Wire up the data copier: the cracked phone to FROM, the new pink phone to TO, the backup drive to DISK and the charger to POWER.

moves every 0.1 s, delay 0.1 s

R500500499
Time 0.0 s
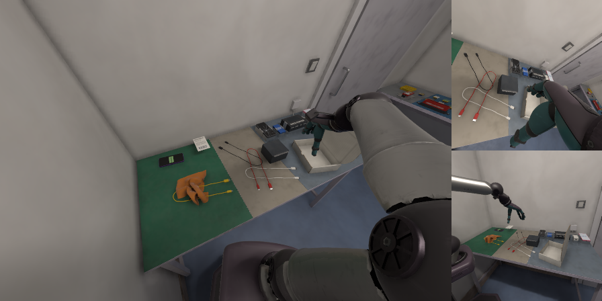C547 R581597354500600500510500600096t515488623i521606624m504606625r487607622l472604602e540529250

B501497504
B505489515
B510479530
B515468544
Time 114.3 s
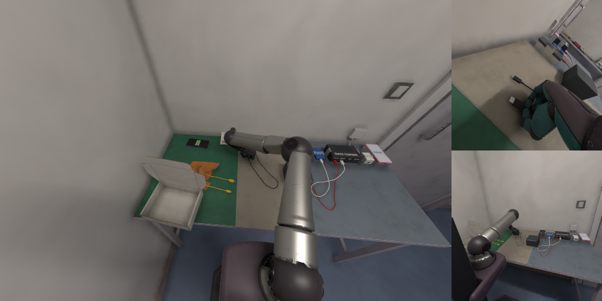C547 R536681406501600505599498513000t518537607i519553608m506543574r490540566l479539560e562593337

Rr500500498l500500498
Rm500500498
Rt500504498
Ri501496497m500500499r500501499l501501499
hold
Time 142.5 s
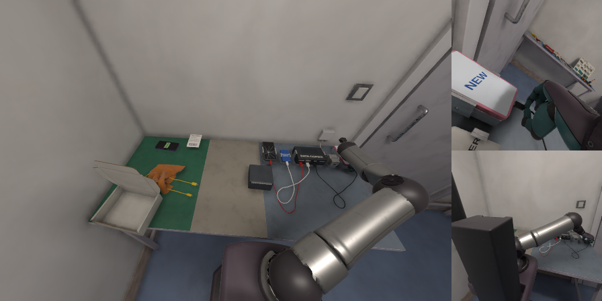C547 R681672372519598501598482487000t515539607i519552609m507545563r490543555l477542550e615591297

hold
hold
R494499509
R493499510
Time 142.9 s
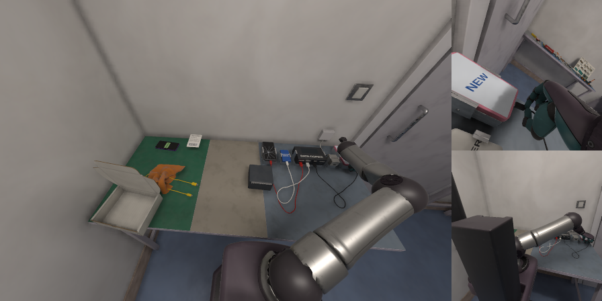C547 R682672373519598501597482487000t514539607i519552609m507545563r490543555l477542550e615591297

hold
R492499511
R493499513
R493499514
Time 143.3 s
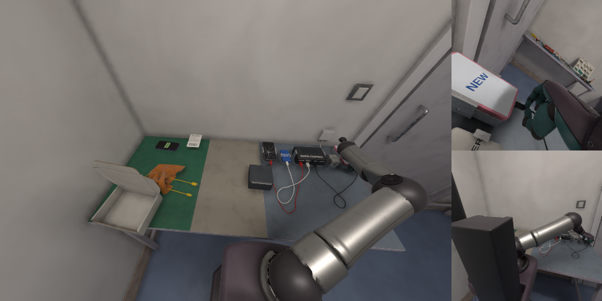C547 R681672373519598501597482487000t514540607i519552609m507545563r490543555l477542550e615591297

hold
hold
hold
R494499508t507522483i506478481m500500501r500500501l501500501
R494499505t505511492i503489490m500500502r500498504l502498502
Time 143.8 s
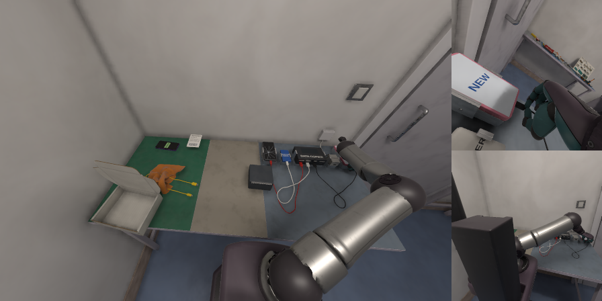C547 R681672374519598501597481487000t514540607i519552609m507545563r490543555l477542550e614591298

R494499503t504498498i500504497m500499506r500497508l502497505e502500496
R494497500t503492501i499510499m500499506r500498505l501498508
R496490497t503490502i499510499
R497480495t502491502r500500502
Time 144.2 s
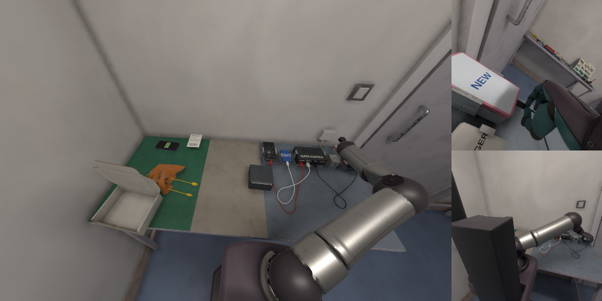C547 R680672373518598502598482488000t516538605i518557608m507544568r490540562l479539556e615591296

R498466491500501505500t500493501i499509499m500500502
R495455489501503510500t499496499i499504500m499499505r500500502
R482456489502506513500t499498499i500501500r500500502
R465465491502509514500m500500503r500500502
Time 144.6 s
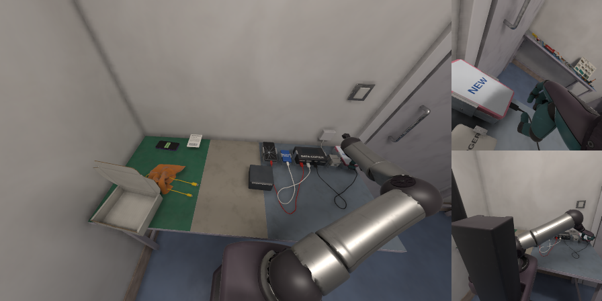C547 R679663371514599502598486487013t518528607i517568607m506544571r490540564l479539559e615586292

R447479492502512510500
R436489491501513506500
R429495491500514503500
R427498490499514501500
